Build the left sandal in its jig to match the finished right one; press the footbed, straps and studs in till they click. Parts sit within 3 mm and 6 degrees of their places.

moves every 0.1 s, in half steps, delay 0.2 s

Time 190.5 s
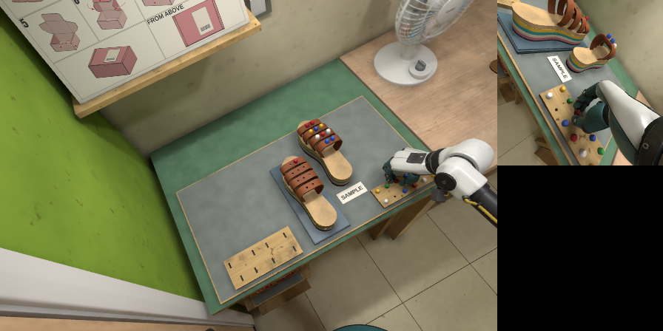C561 R575717344500600500417500556012t516533624i524559626m506560625r490540566l478539559e628672259

Rt500501500i500497499m499500500
Rt500503499i500496499m500499499r500501499l501500499
Rr500500498l501500498
R499494498m500497499r500500497
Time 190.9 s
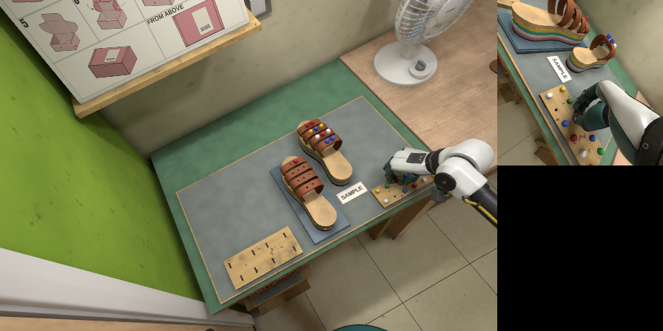C561 R575717344500600500417500556007t516536625i524556625m506559626r490540566l478539559e628672259

R499488498r500500497l500501498
R499484498
R499486498501500502500
R496492501504500507500
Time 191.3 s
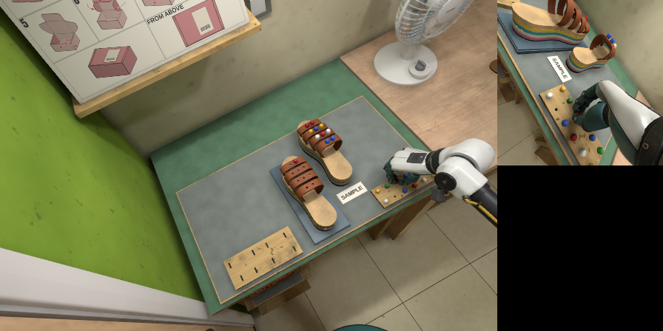C561 R575716344500600500418500557006t516535624i524554625m506558625r490540563l479540557e629671259

R494496506507500510500
R496504505506500508500
R498508501
R499510498
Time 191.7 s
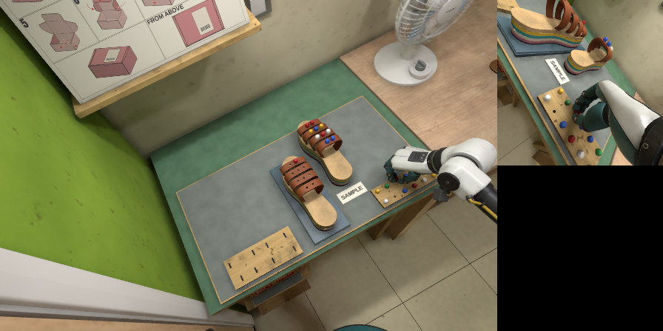C561 R574715345496600503418495556006t516535624i524554625m506558625r490540562l479540556e630671259

R501508497
hold
hold
R496478498t499504499i499498500r500501499l500500499
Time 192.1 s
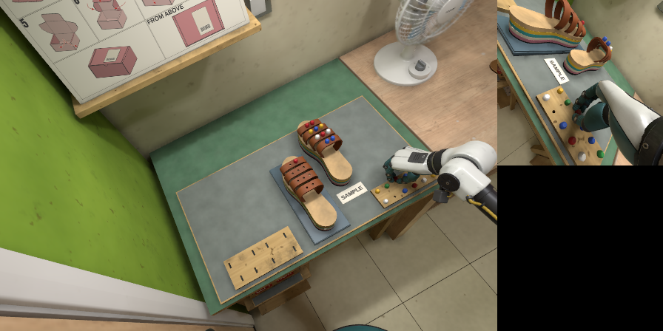C561 R574717345495600503418494556005t516536624i524554625m506558625r490540562l479540556e630671259

R493452497t499505499r500501498l500500498
R478418496m500497499
R461406492i500497499r500501498
R435410485t500506498
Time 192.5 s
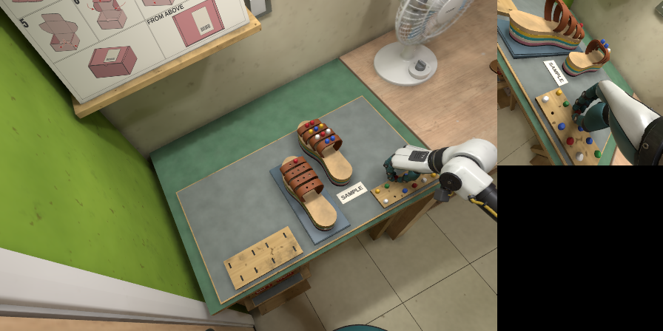C561 R574712345495600503418494557005t515536624i524554626m506558625r490541561l478540555e632669260

R416426482l500501499
R401444477m500496498
R394454474
R394460474
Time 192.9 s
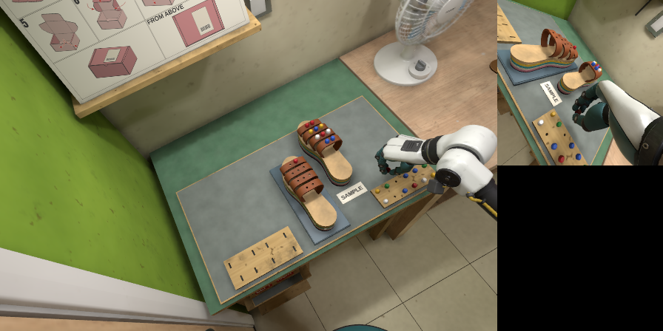C561 R560695342495600504418494557004t515536624i524553625m506558625r490542560l478541554e619673263

R395462476
R395466486
R393472499
R392480519
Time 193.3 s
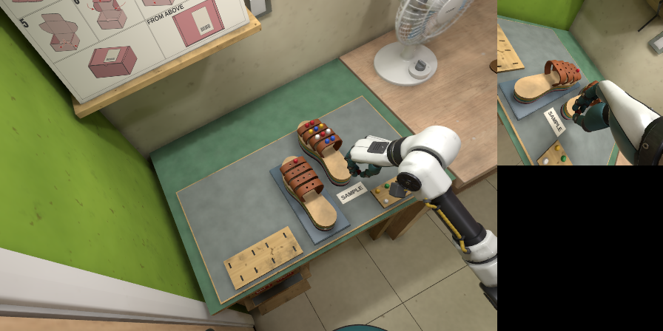C561 R539688338495600503418494557004t515536624i524553625m506558625r490542559l478541554e593678262

R396490535
R401498549
R406502553
R416516551
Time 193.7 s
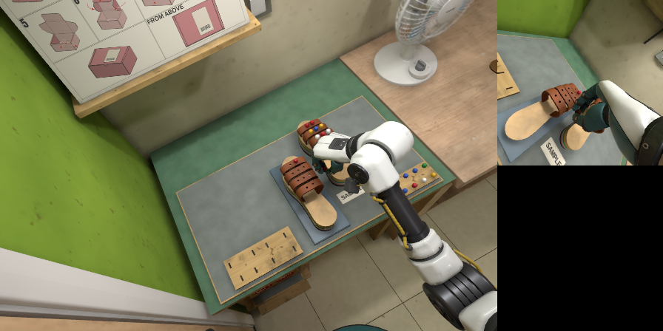C561 R520685342495600503418494556004t515536624i524553625m506558625r490542559l478541554e574673264

R429530542t501505499
R454548525
R478550510
R496536501
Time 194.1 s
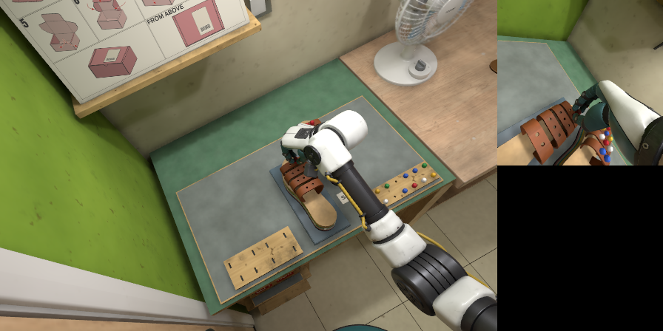C561 R501690353495600502417495556005t515536624i524553625m506558625r490542559l478541554e557658270

R502512499
hold
hold
hold
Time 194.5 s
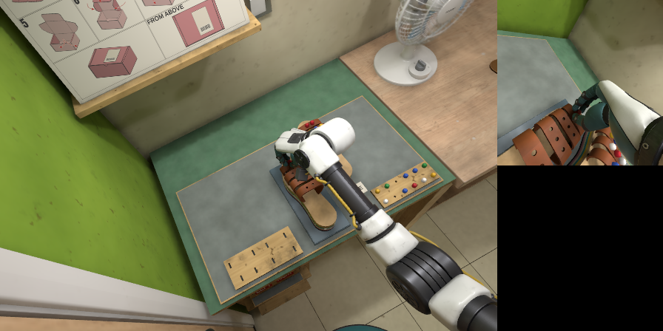C561 R500696354495600503418494556005t516536624i524553625m506557625r490542559l478541554e557659269

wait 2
R502496496
hold
R502496496
hold
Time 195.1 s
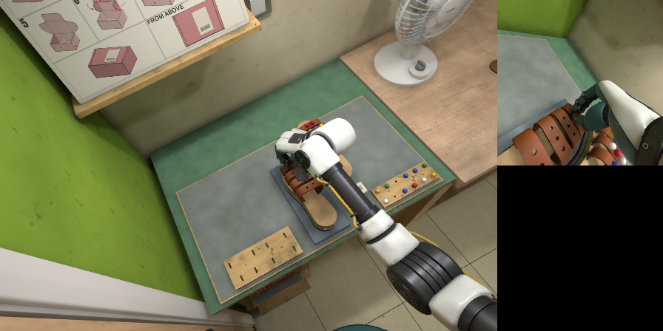C561 R500696354495600503418494557005t516536624i524553625m506557625r490542559l478541554e558659269

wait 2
R499498496t500507498i499497499r499500499
R499500496
R499502496r500500498l500500499
R501502497
hold
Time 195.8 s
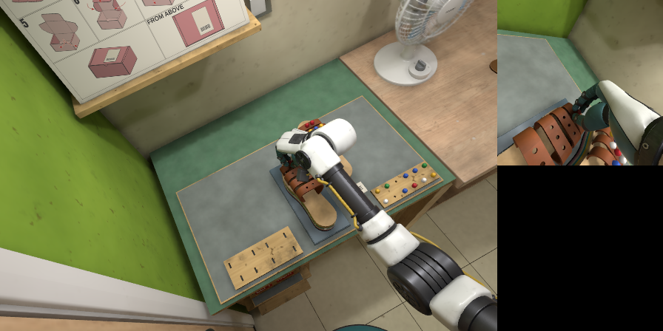C561 R500697354495600503418494557004t516536624i524553625m506558625r490542559l478541553e558659269

R502498499
R500498500
R497496499
R497496495
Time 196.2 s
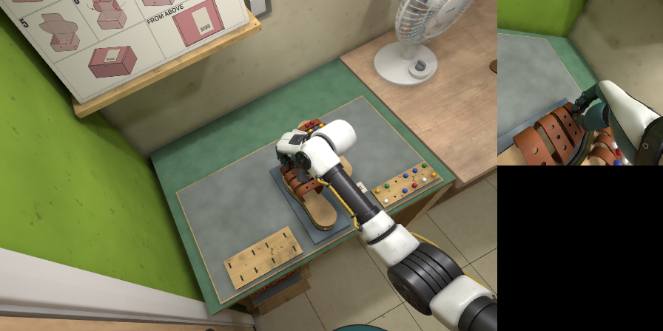C561 R500697354495600503418494557004t516536624i524553625m506558625r490542558l478541553e558659269

hold
R498498494
R501498494
R503498493
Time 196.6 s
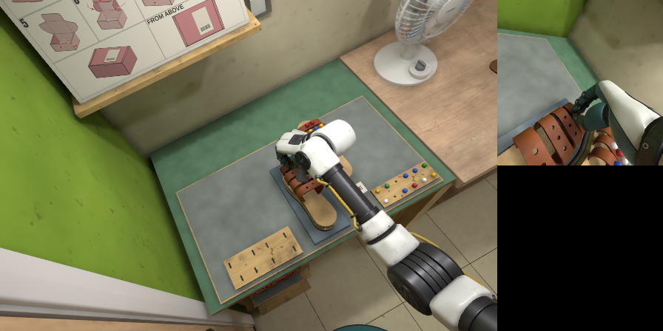C561 R500697354495600503418494557004t516536624i524553625m506557625r490542558l478541553e558659269

R505496497
R502498499
R500498500
hold
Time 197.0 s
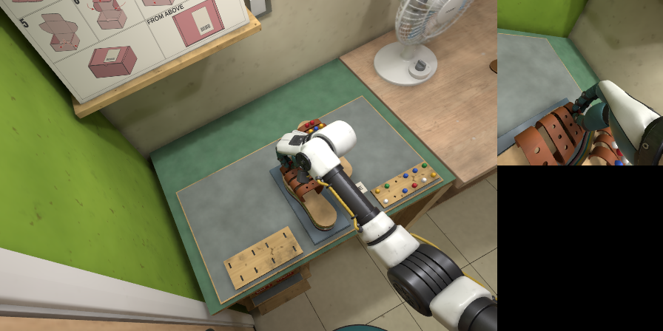C561 R501698353495600503418494557004t516536624i524553625m506558625r490542558l478541553e558660269

R499498498t500505498m500497499
Rt500502500i500499500m500499500
R499496498t500499500i500501500m500501500
Rt500497500i500504500m500503500
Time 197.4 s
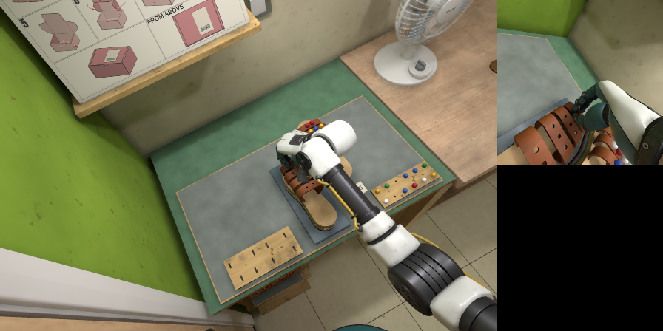C561 R500698354495600503418494557005t516536624i524553625m506558625r490542558l478541553e558659269

R499494498501500497500t500495500i500505500m500505500
R498486497498500494500
R497478495493500490500m500501500
R498480494t500497500
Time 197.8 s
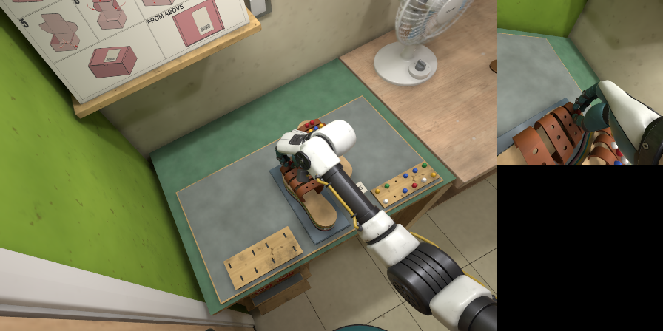C561 R500697354496600503418495557011t516534624i524557625m506562625r490542558l478541553e557658269

Rt500497500
Rt499500500i500504500r500500503l501499502
Rl501499504
hold
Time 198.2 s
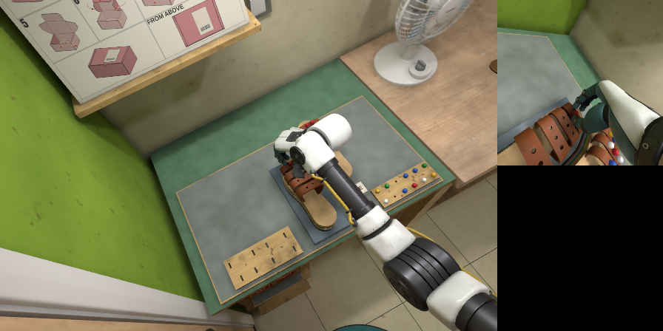C561 R500695353500600500418500557014t515531624i524559625m506562625r490542558l478541553e556656270

Rr500499502
hold
R502478496t500498500i499502500m500503500r500499503l500500501
R509448492r500499503l500500502
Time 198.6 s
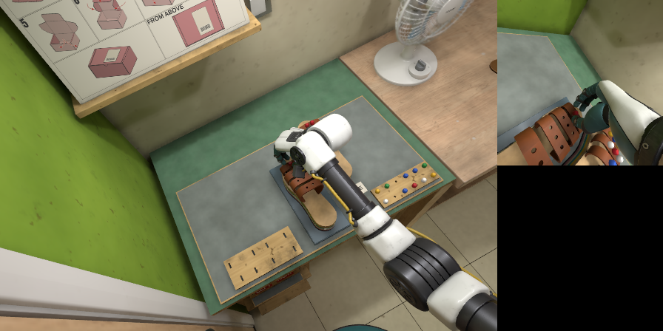C561 R500695353500600500418500557016t515531624i524562626m506562625r490541561l479540556e556656270

R530438480r500500502
R561454462r500500502
R584478446499500498500r500500502l500499501
R596488439
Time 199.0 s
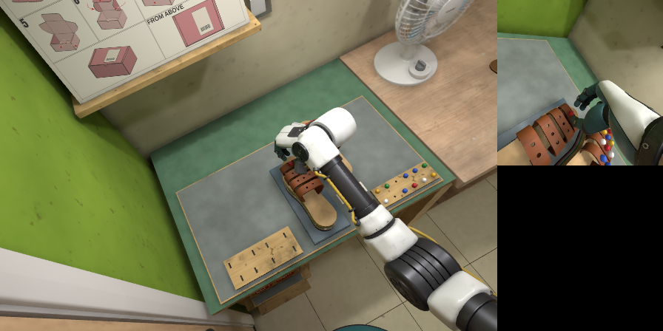C561 R504687351500600501418499557020t515529624i523564626m506564625r490540564l479540558e559661269

R598496442
R601504450
R604514462l501500501
R607526477
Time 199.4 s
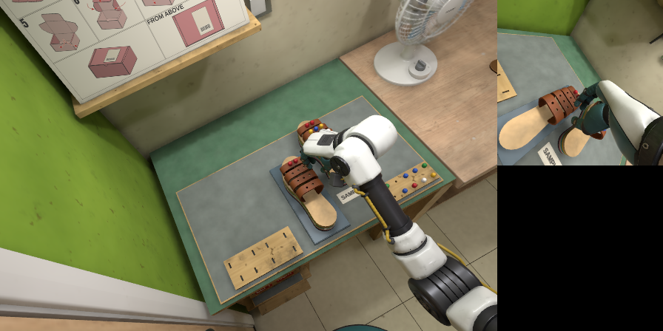C561 R521685342500600501418499557020t515529624i523564626m506565625r490540566l478539559e571671265

R604538491
R603546499
R593556503
R579570500
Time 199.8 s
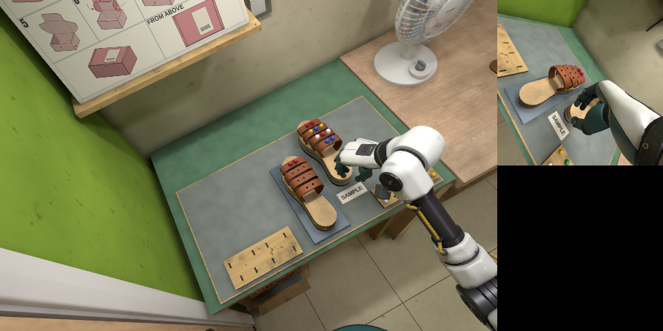C561 R544691337500600501418500557020t515529624i523564626m506565625r490540566l479539560e603678262

R560578496
R537570495
R518552495
R505524497
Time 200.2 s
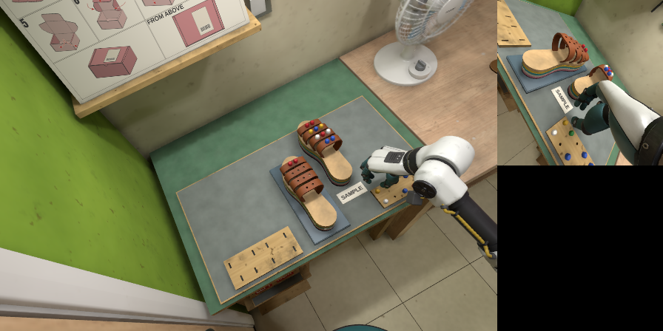C561 R559706337500600500418500557020t515529624i523564626m506565625r490540566l479539560e619677257

hold
hold
hold
hold
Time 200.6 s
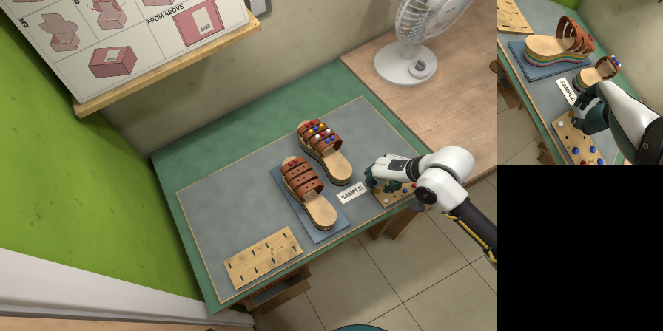C561 R561711337500600500418500557020t515529624i523564626m506565625r490540566l479539560e619678256

hold
hold
hold
R496496498
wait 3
R501510497
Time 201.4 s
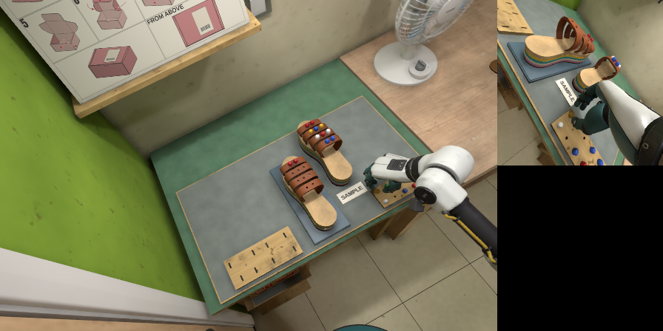C561 R560711337500600500418500557020t515529624i523564626m506565625r490540566l479539560e619678256

R501522497
R501530497
R499528498t500505500i500495500m500495500
R499520498
R499510498t500505500i500494500m500495500
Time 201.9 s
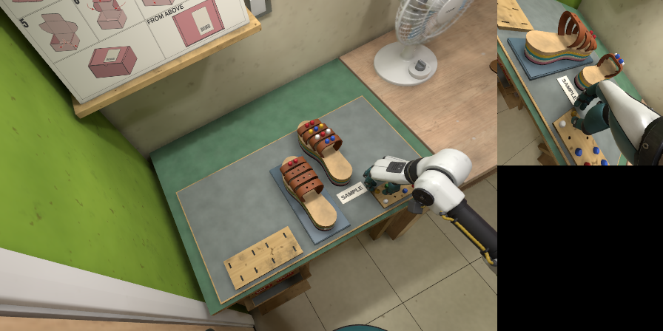C561 R561715337500600500418500557020t515529624i523564626m506564625r490540566l479539560e618679255

Rt500505500i500494500m500495500
Rt500505500i500494500m500495500
Rt500506500i500494500m500495500
R497504499t500503499m500499499
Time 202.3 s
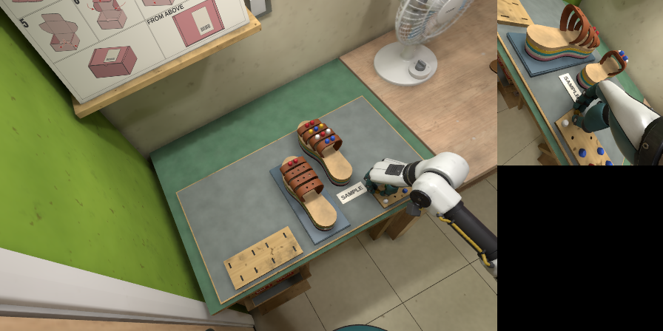C561 R561717337500600500418500557009t515534625i524557626m506558625r490540566l479539560e617679254

Rt500506498i500498499m500498499r500500499l500500499
R499504498r500500497l500500498
R499496498i500500499m500499499l500500497
R499490498r500500497
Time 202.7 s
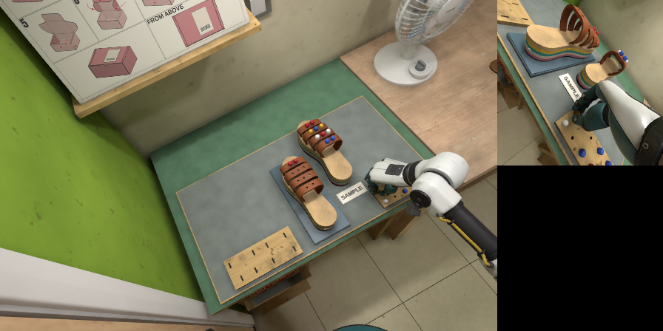C561 R561717337500600500418500557007t515534625i524554626m506557625r490540566l479539560e617679255

R497486499
R497486499501500502500
R497490502504500507500t501504499i499498499m500497499r499501499l500501499
R496496505507500510500
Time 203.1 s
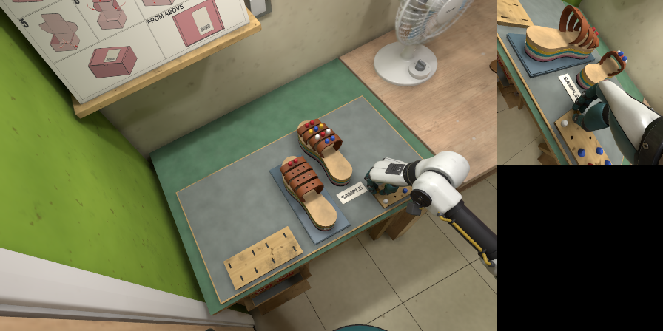C561 R561716337500600500418500557006t515535625i524555626m506558625r491540563l479539557e618679255

R498504504506500508500
R498508501
R499510498
R498508497
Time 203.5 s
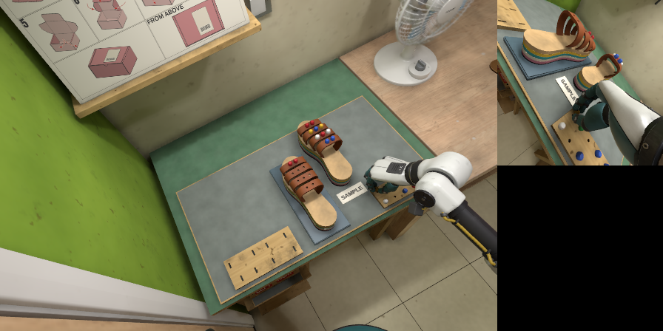C561 R560716338495600503418494557006t515535625i524555625m506557625r490541562l479540556e620679254

hold
hold
R501480497t500506498r500500499l500500499
R499454498
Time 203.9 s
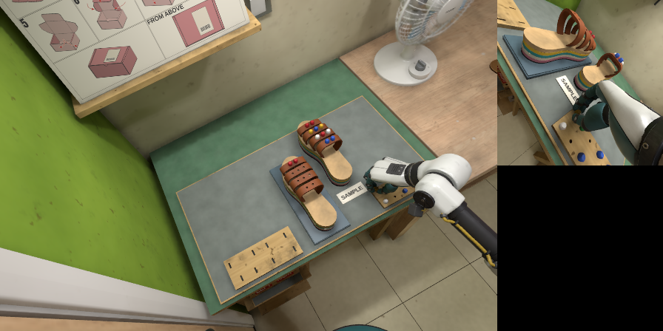C561 R560717338495600504418494556005t515535625i524555625m506557625r490541562l479540556e619679254

R491422501i499498499m500497499r500501498l500500498
R479404502
R457404500t499506498
R433416497r500500499
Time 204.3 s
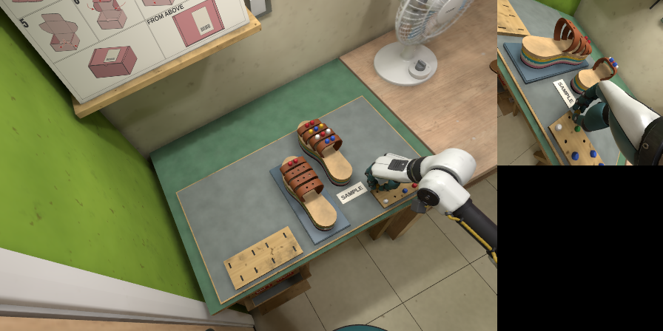C561 R559707338495600503418494557005t515536624i524555625m506557625r490541560l478540554e621676258

R412432491
R403442492
R399454500
R397464508
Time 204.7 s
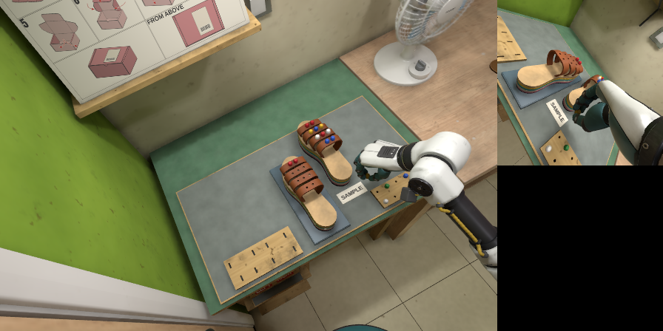C561 R545691338495600503418494557005t515536624i523555625m506557625r490542559l478540554e601678262

R399478521
R402488534
R408502542
R415514542
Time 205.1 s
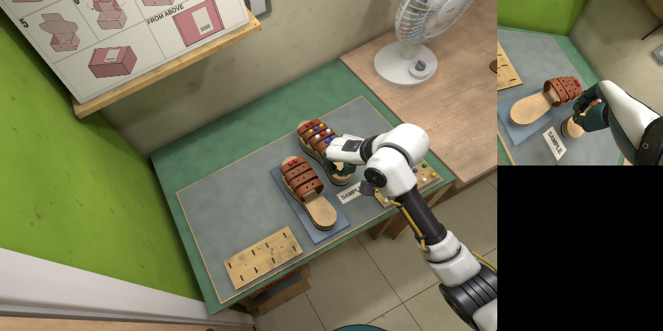C561 R525686341495600503418494557005t515536624i523555625m506557625r490541559l478540554e576673264

R442530529
R468540514
R489530502
hold
